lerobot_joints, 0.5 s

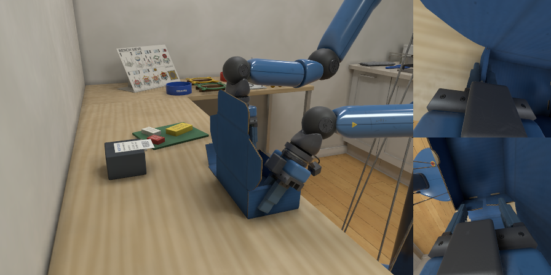R joints -10 27 71 8 -97 -81, 580 -97 81, -1 14 -99, 100 3 -1, 73. L joints -14 10 79 -10 -56 19, 609 115 32, 57 1 -82, 2 -100 1, 15. Torso joints 819. Base. Camera 909 672 432, -27 -90 -35, -96 29 -1
{"right_j1.pos": -9.7, "right_j2.pos": 26.7, "right_j3.pos": 70.7, "right_j4.pos": 8.2, "right_j5.pos": -97.0, "right_j6.pos": -80.7, "right_grip.pos": 78, "left_j1.pos": -14.2, "left_j2.pos": 10.2, "left_j3.pos": 79.3, "left_j4.pos": -10.3, "left_j5.pos": -56.0, "left_j6.pos": 19.0, "left_grip.pos": 16, "t1.pos": 818.6, "forward.pos": 0.0, "left.pos": 0.0, "turn_left.pos": 0.0}

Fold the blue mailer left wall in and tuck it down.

{"right_j1.pos": -10.2, "right_j2.pos": 27.8, "right_j3.pos": 66.8, "right_j4.pos": 8.3, "right_j5.pos": -95.4, "right_j6.pos": -80.6, "right_grip.pos": 78, "left_j1.pos": -15.3, "left_j2.pos": 12.8, "left_j3.pos": 71.9, "left_j4.pos": -15.6, "left_j5.pos": -53.2, "left_j6.pos": 21.4, "left_grip.pos": 12, "t1.pos": 816.8, "forward.pos": 0.0, "left.pos": 0.0, "turn_left.pos": 0.0}
